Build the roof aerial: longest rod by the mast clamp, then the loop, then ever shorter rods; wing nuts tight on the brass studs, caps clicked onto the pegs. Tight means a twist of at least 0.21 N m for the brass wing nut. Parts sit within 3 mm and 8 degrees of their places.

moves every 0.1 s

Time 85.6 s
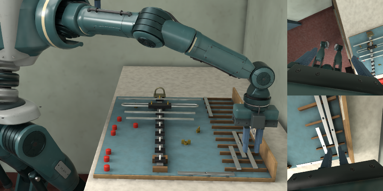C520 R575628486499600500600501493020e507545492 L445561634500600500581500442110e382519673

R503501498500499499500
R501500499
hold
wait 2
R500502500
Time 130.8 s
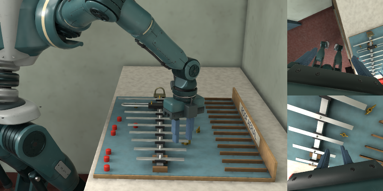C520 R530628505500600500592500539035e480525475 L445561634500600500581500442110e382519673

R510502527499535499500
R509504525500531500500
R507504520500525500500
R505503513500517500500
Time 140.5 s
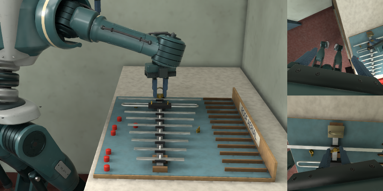C520 R518629598500600500599500510027e519567524 L445561634500600500581500442110e382519673

R500501499500562500500
R499501499499562500500
R499501499499563501500
R499501499500563501500
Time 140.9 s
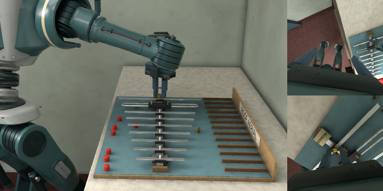C520 R518629598500600500578500437027e518569524 L445561634500600500581500442110e382519673

R499501499500562501500
R499501500500562500500
R499501500500562501500e500501501
R499501500500562501500
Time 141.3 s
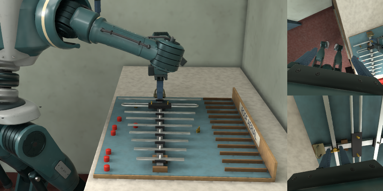C520 R518629598500600500500500400027e518570523 L445561634500600500581500442110e382519673

R499501500500562501500
R499501500500562501500
R500501500500560501500
R500501500500553501500
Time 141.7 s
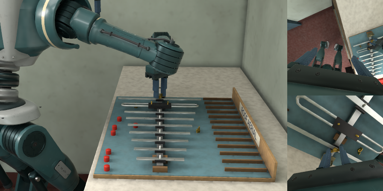C520 R518629598500600500417500444027e517572523 L445561634500600500581500442110e382520673

R500501500500543500500
R500501500500526500500
hold
hold
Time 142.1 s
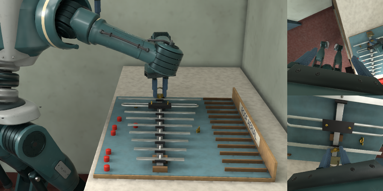C520 R518629598500600500404501472027e517573523 L445561634500600500581500442110e382520673

hold
R500501500500484500510
R500501500500467500507
R500500500500451500500
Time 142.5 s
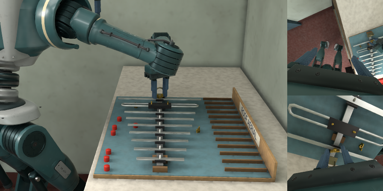C520 R518630598500600500417500445034e517572523 L445561634500600500581500442110e382520673

R500499500500443500500
R500499500500440500500
R500500500500439500500
R501500500500439500500
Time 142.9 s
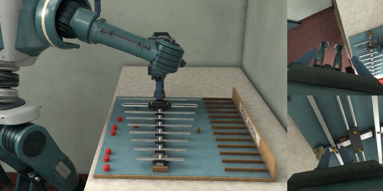C520 R518629598500600500488500401034e518571523 L445561634500600500581500442110e382520673

R500501500500438500500
R500500500500438500500
R500500500501439500500
R501500500501439500500e502492500
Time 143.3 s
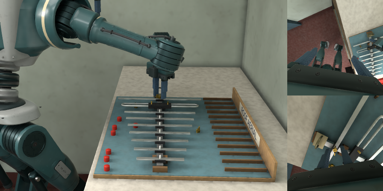C520 R518630598500600500560500420034e518570524 L445561634500600500581500442110e382520673

R501500500500439500500
R500500500500439500500
R499501500500439500500
R500500500500438500500
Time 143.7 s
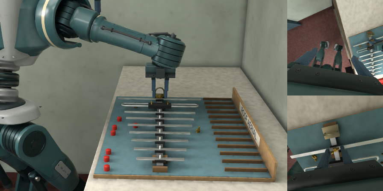C520 R518630598500600500600500506034e519567524 L445561634500600500581500442110e382519673

R501500501500438500500
R500500501500439500500
R500500500500439500500
R500500500500439500500
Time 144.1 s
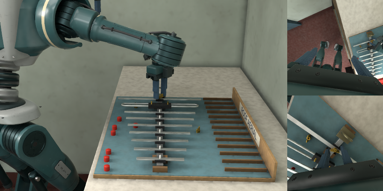C520 R518630598500600499559500581034e519567524 L445561634500600500581500442110e382519673

R500500500500439500500
R500500500500439500500
R500500500500440500500
R500500500500447500500
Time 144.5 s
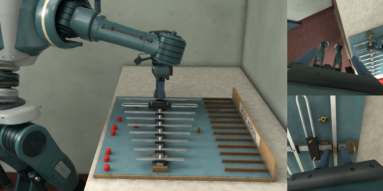C520 R518630598500600500477500597034e519566524 L445561634500600500581500442110e382519673

R500500500500457500466
R500500500500475500500
hold
hold
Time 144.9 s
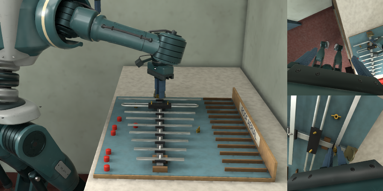C520 R518630598501600500449500586012e519565524 L445561634500600500581500442110e382519673

R500500500500500500500
hold
hold
hold
R500500500500516500500
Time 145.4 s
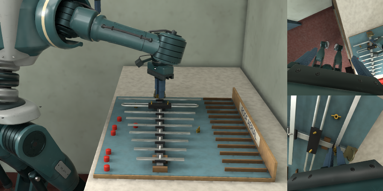C520 R518630598501600500450500587011e519565524 L445561634500600500581500442110e382519673

R500500500500533500500
R500500500500548500500
R500500500500556500500
R500500500500561500500e500500500
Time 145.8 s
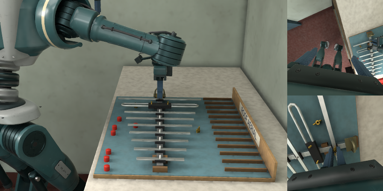C520 R518630598500600500508500600011e519566524 L445561634500600500581500442110e382519673

R500500500500562500500
R500500500500561500500
R500500500500561500500
R500500500500562500500
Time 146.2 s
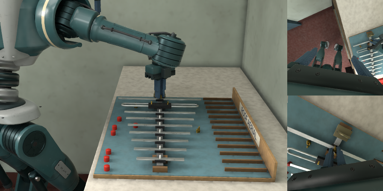C520 R518630598500600499582500558011e519567524 L445561634500600500581500442110e382519673

R500500500500562500500
R500500500500561500500
R500500500500561500500
R501500500500562500500e500500499
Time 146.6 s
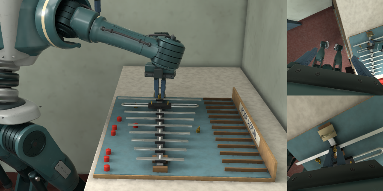C520 R518630598500600500597500474011e518569524 L445561634500600500581500442110e382519673

R501500500500562500500
R501500500500562500500
R500500500500562499500
R500500500500561499500
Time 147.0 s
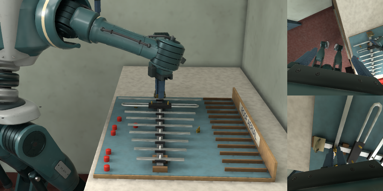C520 R518630598500600500531500405011e518569524 L445561634500600500581500442110e382519673

R500500500500561500500
R500500500500562500500
R500500500500562500500
R500500499500562500500
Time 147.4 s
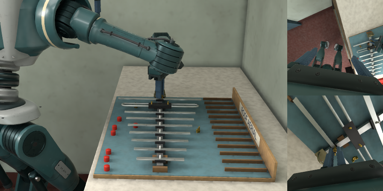C520 R518630598500600500446500416011e517571524 L445561634500600500581500442110e382519673

R500500499500560500500e499501499
R500500499500553500500
R500500499500542500500
R500500499500525501500
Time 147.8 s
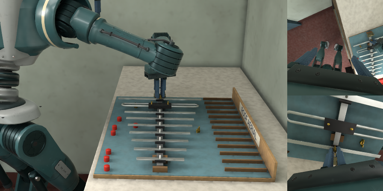C520 R518630598501600501405501469011e517572523 L445561634500600500581500442110e382519673

hold
R499500499499502500500
hold
hold
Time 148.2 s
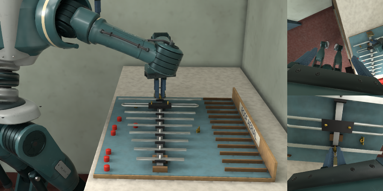C520 R518630598500600500404501474011e517573523 L445561634500600500581500442110e382519674

R500500499500483500523
R500500500500466500500
R500500500500451500500
R500500500500443500500
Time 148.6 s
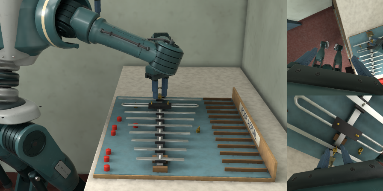C520 R518630598500600500429500429034e517572523 L445561634500600500581500442110e382519673

R500500500500439500500
R500500500500439500500
R500500500500439500500
R500500500500438500500
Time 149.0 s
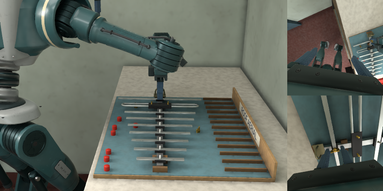C520 R518630598500600500509500400034e518570523 L445561634500600500581500442110e382519674

R500500500500438500500
R501500500500438500500
R501500500501438500500
R500500500501438500500
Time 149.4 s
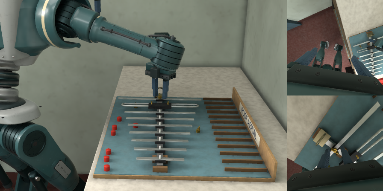C520 R518630598500600500583500444034e518569524 L445561634500600500581500442110e382519674

R500500500500438500500
R500500500500439500500
R500500500500439500500
R500500500500438500500
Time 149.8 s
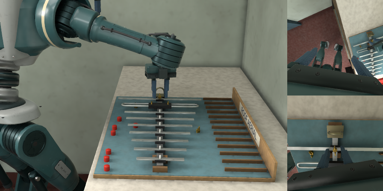C520 R518630598500600500598500518034e518568524 L445561634500600500581500442110e382519674

R500500501500438500500
R500500500500438500500e502494501
R500500500500438500500
R500499500501438500500
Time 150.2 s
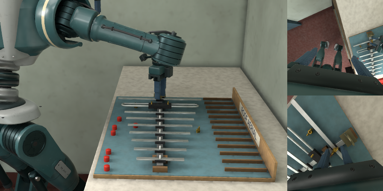C520 R518630598500600500538500592034e519566524 L445561634500600500581500442110e382519674

R499500500500439500500
R500500500500439500500
R500500500500438500500
R500500500500438500500
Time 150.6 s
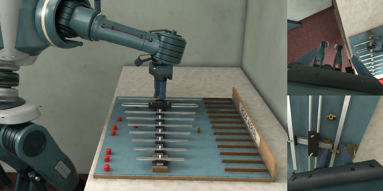C520 R518630598500600500463500593034e519565524 L445561634500600500581500442110e382519673

R500500500500438500500
R500500500500440500500
R500500500500447500500
R500500500500457500466
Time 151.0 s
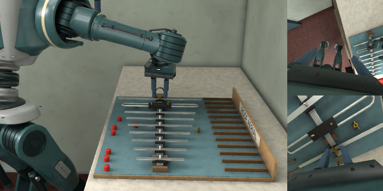C520 R518630598500600500404500527033e520564524 L445561634500600500581500442110e382519673

R500500500500475500500
R500500499500491500500
hold
hold
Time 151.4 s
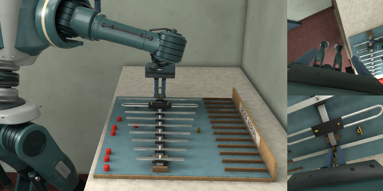C520 R518630598500600500401500513012e520564524 L445561634500600500581500442110e382519674

R500500500
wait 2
R500500500500516500500
R500500500500533500500
R500500500500548500500
